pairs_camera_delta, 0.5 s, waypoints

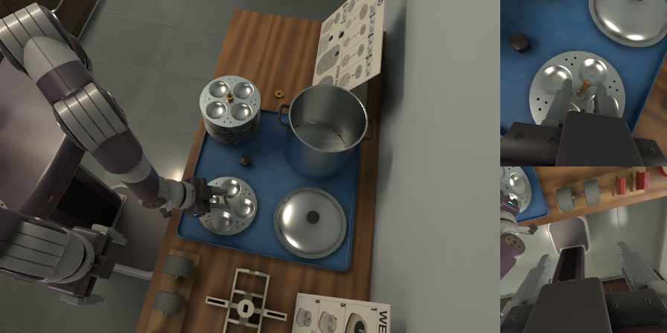R -263 186 606, 0 39 92, -24 90 -37, 94. L -76 95 931, 67 16 73, 19 91 -37, 35. Base. Camera 971, 0 -39 -92

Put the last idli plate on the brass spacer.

R: position x=-1 y=+0 z=+0 | L: position x=+11 y=+12 z=+38 rotation rx=+0.0 ry=+0.1 rz=+0.1 | base forward=+0 left=+0 turn_left=+0.0
